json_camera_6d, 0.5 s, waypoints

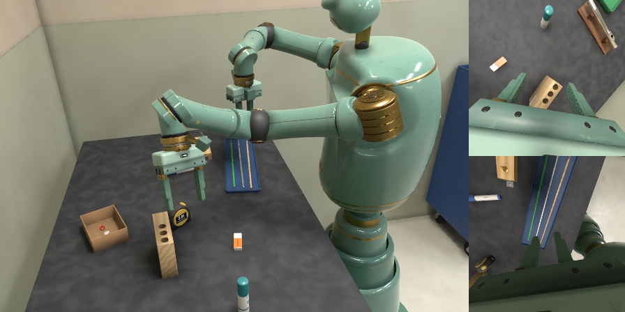R 35 -130 1364, 4 87 49, 85 -29 44, 28. L -113 102 933, 13 98 17, -77 21 -60, 76. Base. Camera 752, -3 -87 -48
{"right": {"position": [0.035, -0.130, 1.364], "rotation": [-0.529, -0.399, 0.749, 0.848, -0.291, 0.443], "gripper": 0.028}, "left": {"position": [-0.113, 0.102, 0.933], "rotation": [0.621, 0.056, -0.782, -0.773, 0.207, -0.599], "gripper": 0.076}, "base": [0.000, 0.000, 0.000]}

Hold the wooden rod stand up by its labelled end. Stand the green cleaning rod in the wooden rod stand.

{"right": {"position": [-0.008, -0.019, 1.428], "rotation": [-0.047, -0.492, 0.869, 0.998, -0.057, 0.022], "gripper": 0.028}, "left": {"position": [-0.197, 0.125, 1.035], "rotation": [0.220, -0.041, -0.975, -0.962, 0.159, -0.224], "gripper": 0.076}, "base": [0.000, 0.000, 0.000]}
